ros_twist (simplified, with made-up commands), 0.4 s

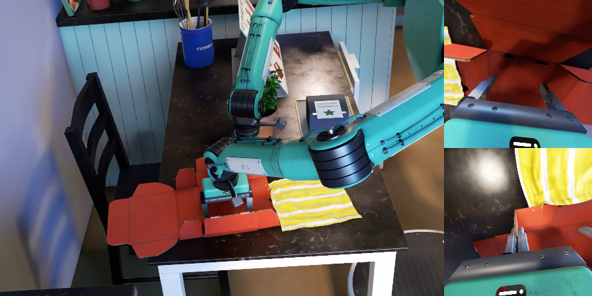R 584 25 43, -1 -1 -100, -14 99 -1, 2. L 648 191 23, 2 -17 -98, 99 15 0, 100. Base. Camera 559 1400 1043, 6 -83 -56, -100 -2 -8

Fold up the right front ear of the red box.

right_twist: {linear: {x: 0.038, y: 0.002, z: 0.028}, angular: {x: 0.01, y: 0.01, z: 0.21}}
right_gripper: {position: 0.027}
left_twist: {linear: {x: -0.001, y: 0.013, z: -0.029}, angular: {x: 0.00, y: 0.00, z: 0.21}}
left_gripper: {position: 0.100}
cmd_vel: {linear: {x: 0.000, y: 0.000}, angular: {z: 0.000}}
